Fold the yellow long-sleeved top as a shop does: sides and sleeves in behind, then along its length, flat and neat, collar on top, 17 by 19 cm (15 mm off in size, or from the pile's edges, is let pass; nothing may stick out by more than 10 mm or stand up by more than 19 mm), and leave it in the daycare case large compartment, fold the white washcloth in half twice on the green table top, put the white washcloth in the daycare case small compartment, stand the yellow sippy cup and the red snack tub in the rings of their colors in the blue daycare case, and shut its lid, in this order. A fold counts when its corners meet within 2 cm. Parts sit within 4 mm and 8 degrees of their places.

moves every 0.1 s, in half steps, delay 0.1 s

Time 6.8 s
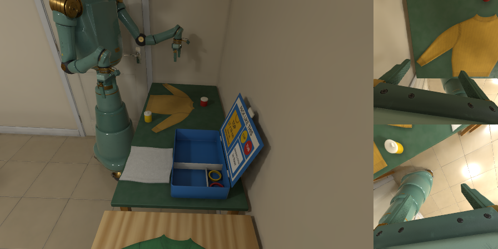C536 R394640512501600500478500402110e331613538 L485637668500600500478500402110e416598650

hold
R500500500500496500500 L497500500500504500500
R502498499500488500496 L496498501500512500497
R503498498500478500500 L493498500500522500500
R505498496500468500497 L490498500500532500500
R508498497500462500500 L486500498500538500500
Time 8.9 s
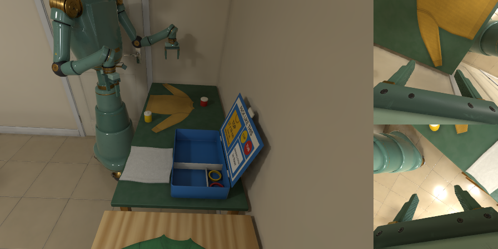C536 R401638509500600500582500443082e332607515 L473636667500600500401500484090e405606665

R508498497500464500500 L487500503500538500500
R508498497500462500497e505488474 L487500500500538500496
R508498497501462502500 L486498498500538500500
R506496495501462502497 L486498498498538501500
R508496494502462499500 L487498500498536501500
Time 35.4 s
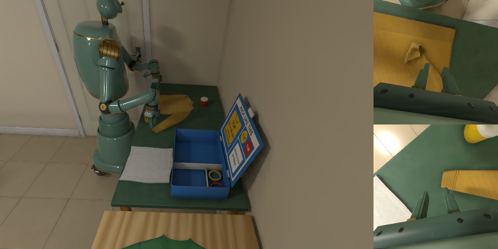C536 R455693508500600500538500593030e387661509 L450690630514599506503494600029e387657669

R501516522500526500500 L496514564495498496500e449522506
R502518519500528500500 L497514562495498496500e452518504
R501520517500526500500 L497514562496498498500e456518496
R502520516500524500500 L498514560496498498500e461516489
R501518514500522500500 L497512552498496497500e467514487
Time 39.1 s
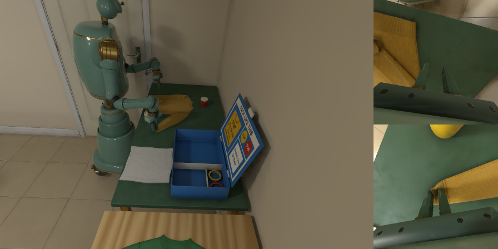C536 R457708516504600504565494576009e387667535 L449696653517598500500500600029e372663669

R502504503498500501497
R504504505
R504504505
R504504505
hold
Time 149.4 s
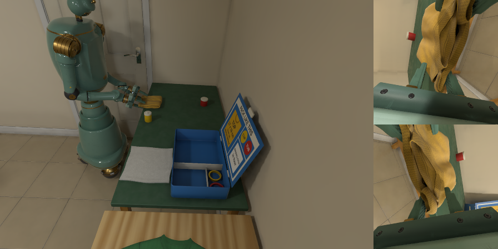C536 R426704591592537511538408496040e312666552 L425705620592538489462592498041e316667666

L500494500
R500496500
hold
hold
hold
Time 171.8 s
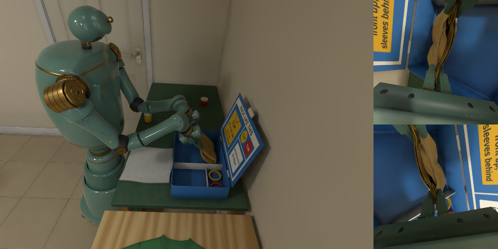C536 R526680450558580511581442496007e428659423 L527681479558581490419558497007e431658512

R476528501 L476528501e476514511
R479526499500500503500e483510485 L480528500e478510504
R482528499e489508483 L482528499500500503500
R486526498500500510500 L484526499500500510500
R486526501501500517500 L486526501499500516500
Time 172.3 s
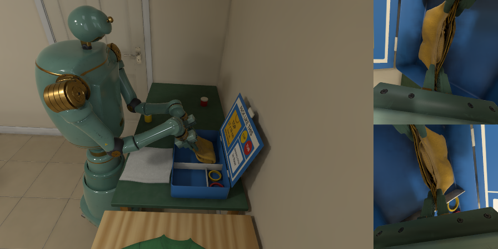C536 R521688450556582511583444496007e424661421 L522689479556582490417556497007e426660514

R488524501500500520500 L488524501499500518500
R490524500502500519500 L490524500502500519500e514492489
R489524499502500519500 L490522500502500519500e516490488
R489522499500500520500 L490522500500500520500
R490520500499500518500 L491522502500500520500
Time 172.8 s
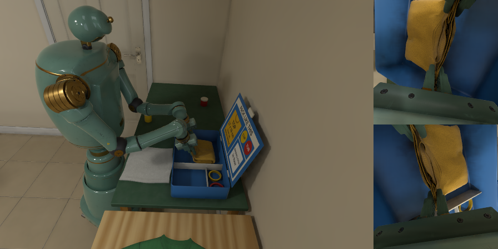C536 R519694450541590511591459496007e429659420 L519695479541591490409541497007e430658512

R490522500500500520500 L491522502500500520500
R492522499500500520500 L490522500500500520500
R492520499500500520500 L492520499499500518500
R491518502501500517500 L492518499501500517500
R493516500501500514500 L493516500501500514500
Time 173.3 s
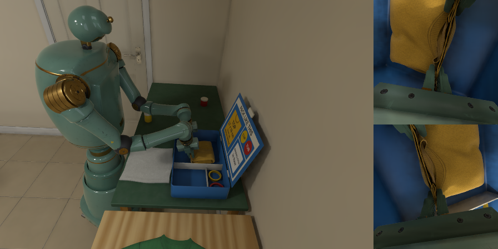C536 R517700450525596511597475496007e434656421 L517701479525596490403525497007e436655511

R494512499501500512500 L494512502500500513500
R496506501499500508500 L496508501500500510500
R497504500
hold
R499500498501500502500
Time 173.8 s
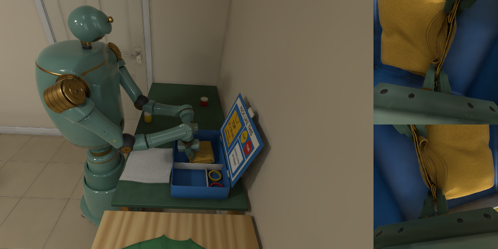C536 R516702450519598511598481496007e437655421 L516703479519598490402519497007e438653510

hold
R500500500
hold
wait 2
R502502499
hold
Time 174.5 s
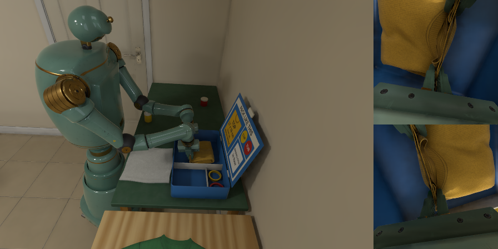C536 R516702450518598511598482496007e437655421 L516703479519598490402519497007e438653511

hold
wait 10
R498500501500500503500 L498500501501500504500
R496498501500500507511 L496500501500500507510
R493498500501500512500 L493500500500500510500
R490496500500500513514 L487498500501500514511
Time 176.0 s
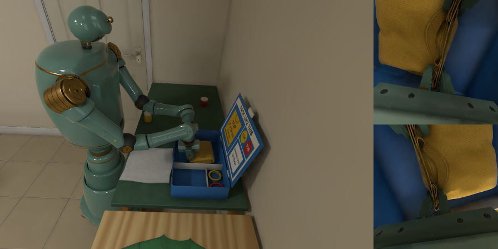C536 R515702450513598512599488496027e439653421 L515703479513599490401513497027e440652511

R486496501498500514500 L486494501499500516500
R484496502500500513500 L484496499500500513500
R486496501500500510500 L486496501500500510500
R484496499500500507500 L486496498500502507500
R484496499500500507500 L486496501499500506500
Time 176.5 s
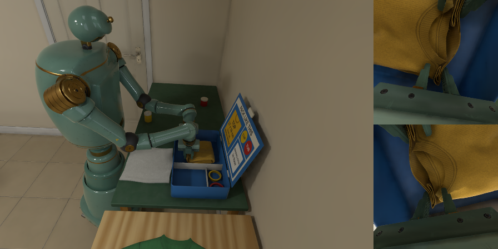C536 R512701450505599511600496496027e441652420 L512702479504599490400504498027e442650511

R486498501 L484498499499500506500
R487498500501500504500 L486498501501500504500
R486498501501500504500 L487498500501500504500
R486498501501500504500 L487498500501500504500e500502510
R486498501501500504500 L486498501
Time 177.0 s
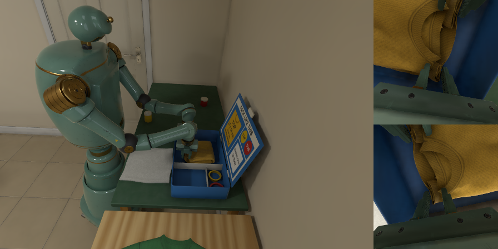C536 R508701450500599512600500496027e440653419 L508702479500600490400500498027e441651512

R487498500500500503500 L487500503500500503500
R487498500500500503500 L486500498
R487500500e492504506 L486500498500500503500
R486500501500500503500e489506509 L486500501500500503500
R487500503e490506507 L487498503500500503500
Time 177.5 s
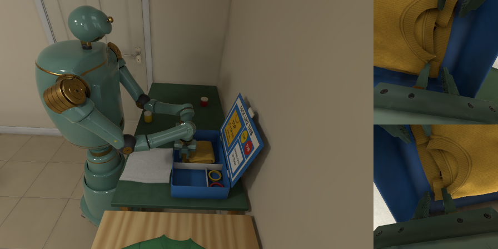C536 R505701450498599512600503496027e438654420 L505702479498600490400498498027e440653514

R487500500e491504505 L487500500
R489500499500500503500e494504502 L490500500
R490500500e497504500 L490500500501500502500
Re499502498
hold
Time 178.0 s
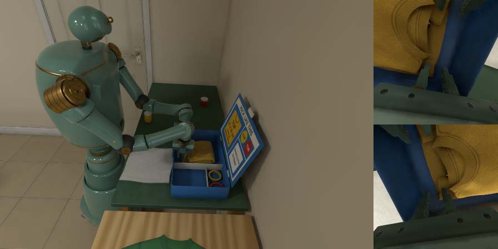C536 R503701451496599512600504496027e436655420 L503702479497600491400496498027e439654515

hold
hold
R499492498 L498492501
R499484498500500497500 L498486501499500498500
R500480497 L501482502
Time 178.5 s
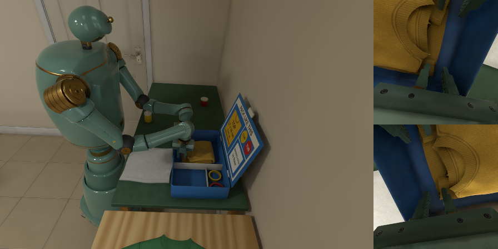C536 R503700450497599512600503496027e436655419 L503700479497599490400497498027e439654515

R503482498500500497500 L504482502500500497500
R515486496500500497500 L514484505500500497500
R525490496500500497500 L521490504500500497500
R532494496 L528494504
R534496494500500497500 L530496502500500497500
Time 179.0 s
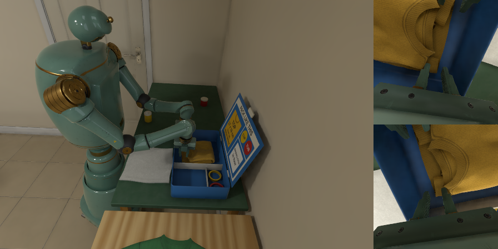C536 R507697449499599512600501496027e439653420 L507697480499600491400499498027e441652515

R532502493 L528502504499500496500
R530506492499500496500 L528506504
R522510496 L521510504
R512514499 L511512501500500497500
R504518499 L503518500
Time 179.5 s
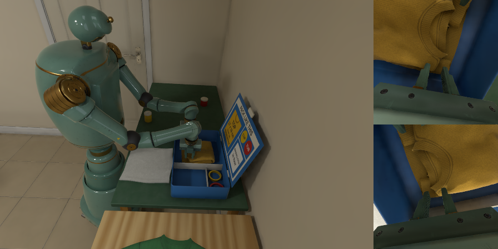C536 R514699448501599512600500496027e443650422 L513699481501600490400501498027e444649512

R502520499 L500522500
R500518500 L500518500
R498512501 L500512500
R497506500 L500506500
hold
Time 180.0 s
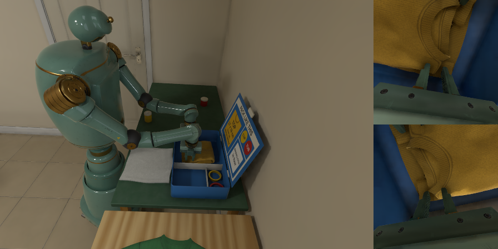C536 R514703448501599512600499496027e443650423 L513704481502600490400501498027e444649511

hold
R500500500
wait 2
R500502500499500496500 L498502501499500496500
R500502500501500492500 L498502501500500493500
R497504500501500492500e484514495 L497502500500500493500
R498502501500500493496 L499502498500500493496
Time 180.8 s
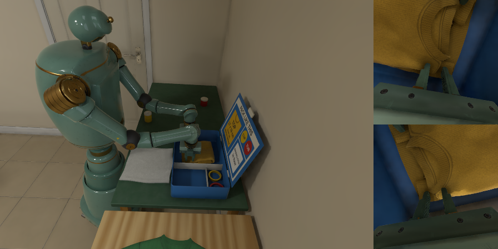C536 R514703448505599512600495496027e441652423 L513704481505599490400505498027e442651511

R502502499 L502502499
R503502500499500498496 L503502500500500497496
R504500499 L506500501
R504500499500500500496 L504500499500500500496
R504500499 L504500499
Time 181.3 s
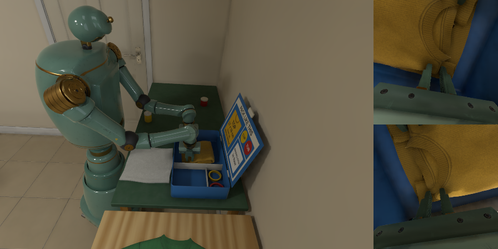C536 R515704448508599511600493496015e440652423 L514704481508599490400508498015e441651511

R504500499500500500496 L503500500500500500496
R504498499 L506498501501500502500
R503498500501500502497 L506498501500500503497
R506498501501500504500 L504498499500500503500
R506498501501500504497 L503498500500500503497
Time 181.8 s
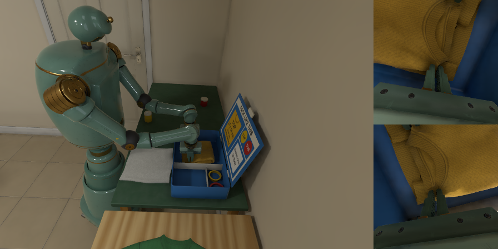C536 R516704448507599512600494496006e442650423 L515704481506599490400506498007e443650510

L504498502
R503498500 L504500502
L503498500
R503498500 L502498499
L502500499
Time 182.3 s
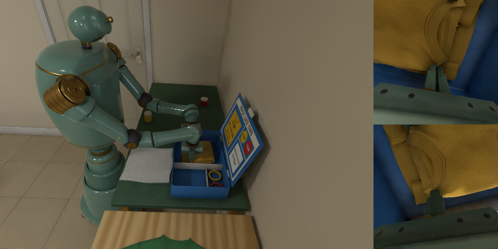C536 R517703448505599512600495496000e444649423 L516704481505599490400505498003e444649510

hold
hold
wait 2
R502492499
R502486499500500500514
R496486501
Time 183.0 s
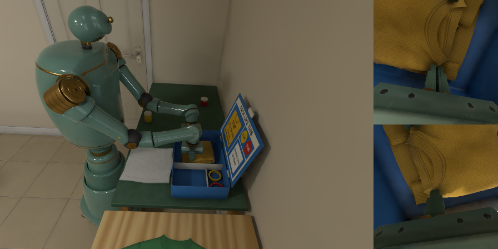C536 R517702448505599512600495496000e444649423 L516704481505599490400505498003e444648510

R488492501500500500517
R484498499499500498500
R484500499499500496500
R490508500
R496512501
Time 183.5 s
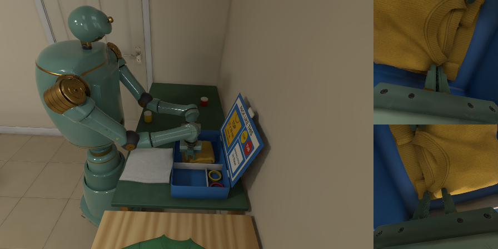C536 R514701448507599512600493496027e440652423 L516704481505599490400505498003e444648510

R498516501500500500500
R500514500
R500510500
R500506500500500500495
hold
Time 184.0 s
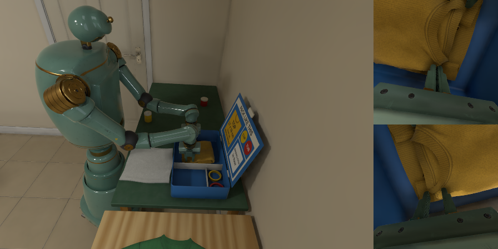C536 R514704448508599512600493496027e440652423 L516704481506599490400505498003e444648510

R503504500500500500492
R504504499
R503502500500500500497
R504502499
R504504499498500501496
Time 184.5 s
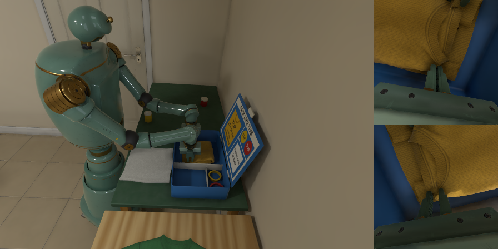C536 R515704448508599512600492496014e441652424 L516704481506599490400505498003e444648510

hold
R503502498500500503497
R504502499
R504502499500500503497
R504502499500500503500
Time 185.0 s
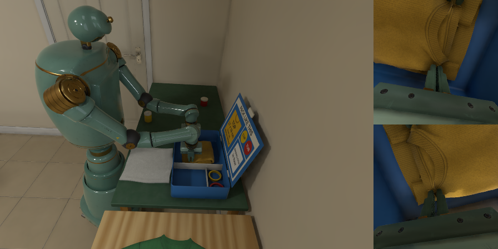C536 R517704448507599512600494496003e443650424 L516704481505599490400505498003e444648510

R503502498500502503504
R503502498
R502502499500500500497
hold
R500502497500500500504
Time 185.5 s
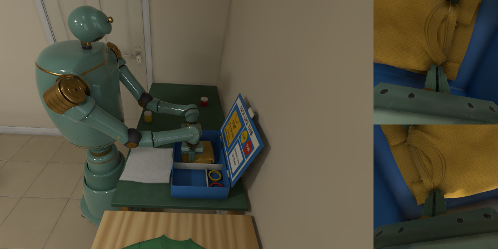C536 R517704448505599512600495496002e444649424 L516704481505599490400505498003e444648510

R500500500 L500500500
hold
hold
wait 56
R500500500 L500498500
R500496500 L500496500
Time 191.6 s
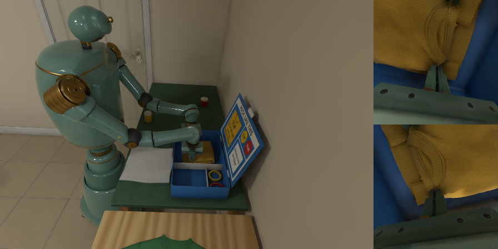C536 R517704448505599512600495496004e444649424 L516704481505599490400505498003e444648510

R499492498 L500492500
R499490498 L497490500
R497488500 L496486501
R496484501500500497500 L494486502500500497500
R491484502499500496495 L494484502499500496500
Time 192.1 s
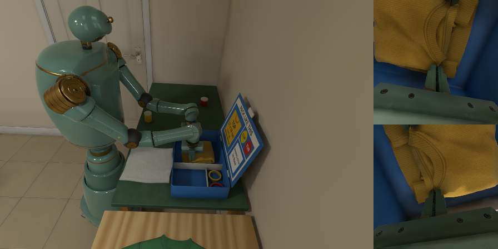C536 R517701448506599512600494496003e443650424 L516701481506599490400506498003e444649511

R488488504499500496500 L490488503499500496500
R488492504499500496500 L488490501500500497500
R491494502 L488494501
R493496500 L491496502
R496498501
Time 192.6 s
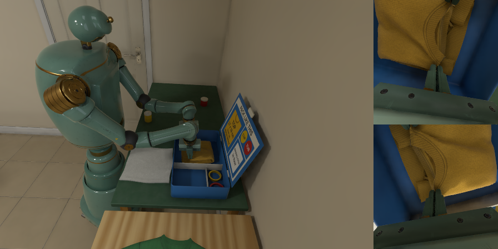C536 R514699449509599511600491496002e440652424 L513699482509599490400508498003e441652512

hold
hold
R496500501 L496500501
R491502502 L491502502
R488504501 L488504501
R488506501 L488504501
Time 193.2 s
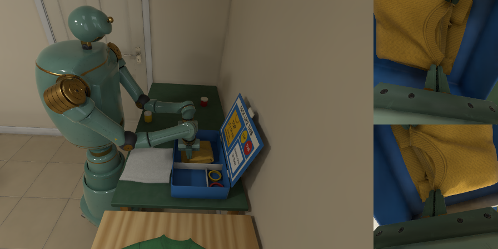C536 R513699449509599511600491496002e438653424 L512699482508599490400508498003e439653513

R488508501501500502500 L488508501
R488510501 L488510501
R490510500500500503500 L493512500501500502500
R493510500 L494510499500500503500
R497508500 L497508500
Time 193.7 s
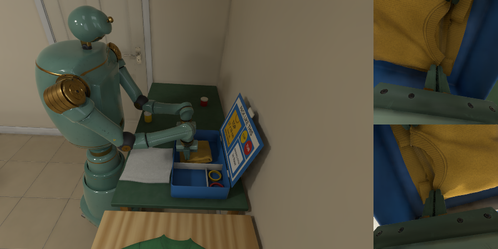C536 R511702449508599512600493496002e437654424 L510702482507599490400507498003e438654513

R497508500 L497506500
hold
hold
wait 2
R502492499 L500492500
R502484499 L501484502
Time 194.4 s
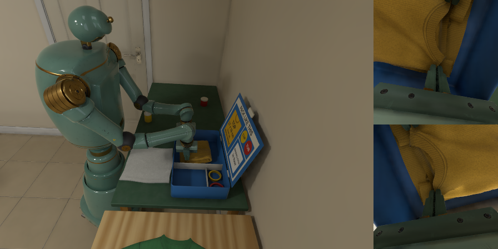C536 R511702449508599512600493496002e436654424 L509702482507599490400507498003e437654512

R502476499 L503476500500500497500
R501474502500500497500e501502489 L502472499e504500512
R498474501501500494500 L497474500499500496500
R496480501 L496478501499500496500
R492486499500500497500 L491486502500500497500
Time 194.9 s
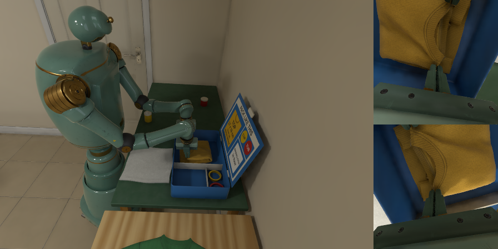C536 R510697449510599512599490496002e436655422 L509696482510599490401510498003e437655515

R490494500 L490496500
R490502500 L487504500
R490508500 L490508500
R493514500500500503500 L493512500501500502500
R496518501 L494516499501500504500
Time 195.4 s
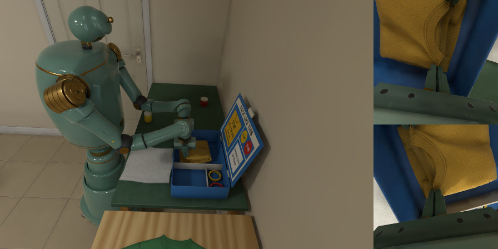C536 R508698449510599512599490496002e434656422 L507697482510599490401510498003e435656515

R498516501501500504500 L500518500499500506500
R499516498499500506500 L501516502
R502512499499500506500 L502512499500500503500
R500510500 L499510498501500504500
R500504500501500502500
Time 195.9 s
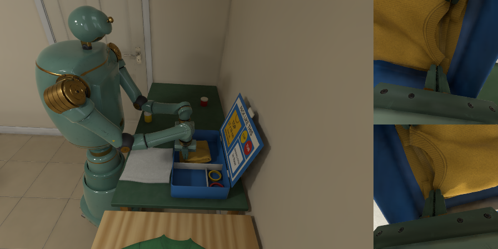C536 R508702449506599512600495496002e436655423 L507701482506599490400506498003e437655513

L500500500
hold
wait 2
R497502500500500503510 L497502500500500503510
R493502500498500504517 L493504500500500503516
R488502501499500506500 L490504500501500504500
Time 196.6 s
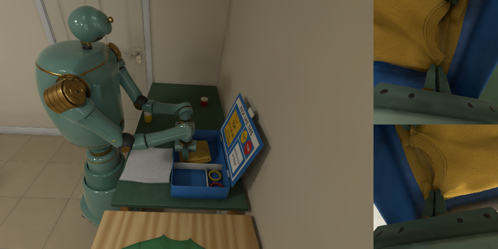C536 R508702449504599512600496496019e436655423 L507702482504599490400504498019e437655513

R486502501499500506500 L486502501501500504500
R487502500501500504500 L487500500499500506500
R487500500501500504500 L487502500499500506500
R487500500501500504500 L488500501499500506500
R488500501499500506500 L487500500501500504500
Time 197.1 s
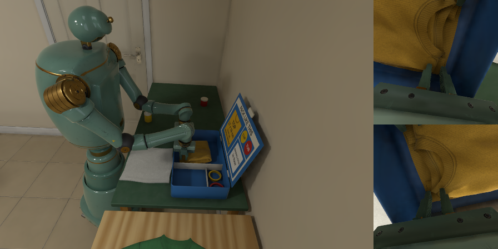C536 R505702449500599512600500496019e435656422 L504703482500599490400500498019e436655514

R488500501 L487500500
R487498500 L487500500
R489498499 L490496500
R492494499 L491492502e500502513
R496486501 L496486501
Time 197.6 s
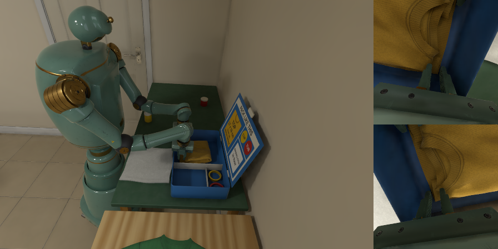C536 R502702449498599512600502496019e434656422 L501702482499600490400499498019e435656515

R498476501e506500485 L498478501
R501466502500498497500 L502468499499500498500
R504460499 L504460499499500496500
R507456500501500494500 L507454500501500494500
R513454500500500493500 L511454501500500493500
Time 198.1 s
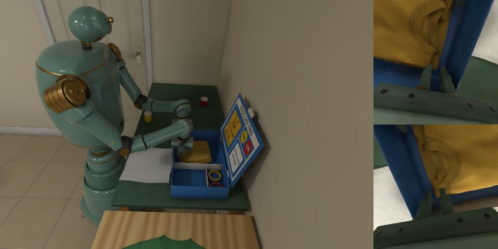C536 R502695449500599512600500496019e436656418 L501695482501600490400501498019e437656518

R513462500500500493500 L513462500500500493500
R512472499501500494500 L510472500
R507486500500500497500 L507484500500500497500
R503492500 L503494500
hold
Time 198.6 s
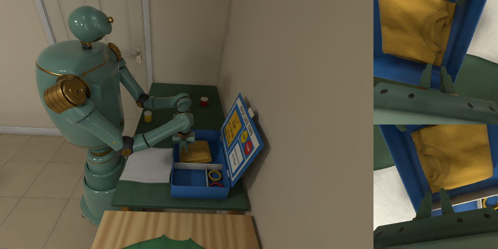C536 R505688449505599512600495496019e438655417 L504687482506599490400505498019e439654519

hold
R516500501499500496497 L515500496500500497497
R536500500500500493492 L535500493500500493492
R560500499500500487500e523480520 L559500488499500488500e521478471
R574502498501500484497 L576500484501500484497e527470466
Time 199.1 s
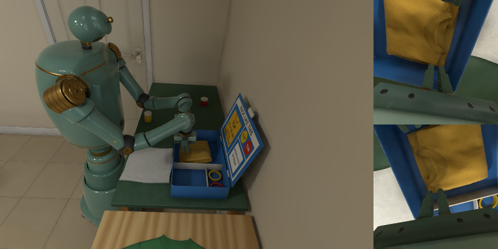C536 R512688449509599511600491496011e440653420 L511688481510599490400509498011e441652516

R582502498499500483500 L583502484499500483500e531466461
R586502497499500483500 L586504484499500483500e534462462
R590506496500500480500 L587506486500500480500e536456465
R589512497501502482494 L587510486500498480494e538450471
R572518498499502483500 L573516487499498483500
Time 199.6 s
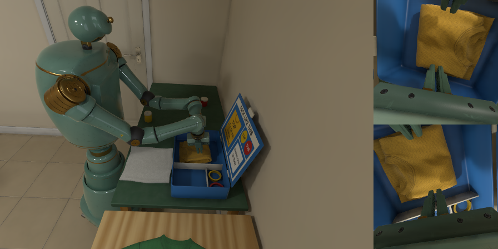C536 R532689449522597511598478497000e451642426 L531689478522597490402522498000e451641507

R553522500499500486500 L556520487499500486500
R533524500500500490500 L534522492499500488500
R517522499501500492500 L519522495
R507514500 L509516498499500496500
hold
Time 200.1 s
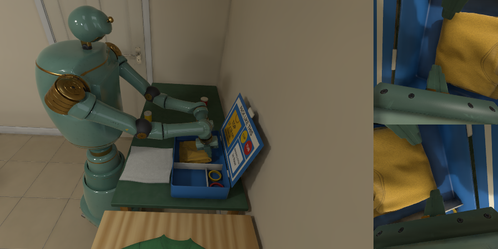C536 R542695448530595511595470496000e455637427 L541695475530595489405530498000e456633504

hold
R497500500
hold
R500502500 L498502501
R500514500 L497514500
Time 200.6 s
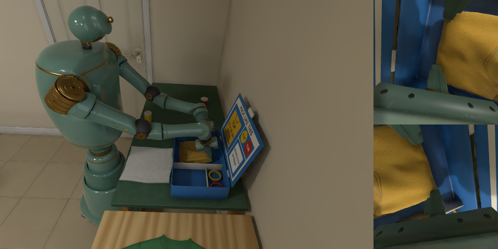C536 R543695448531594511595469496000e455637427 L542695475531594489405531498000e456634504

R497528500 L497528500
R496532501 L497530500
R496526501 L497526500
R497516500 L497518500
R497510500 L498510501
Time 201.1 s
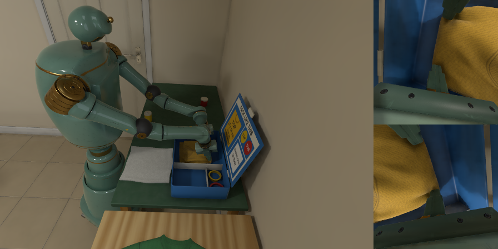C536 R542702449531594511595469496000e456636427 L541702475531594489405531498000e458631504

R499506498 L498506501
hold
hold
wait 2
L498506501
R500506500 L500508500
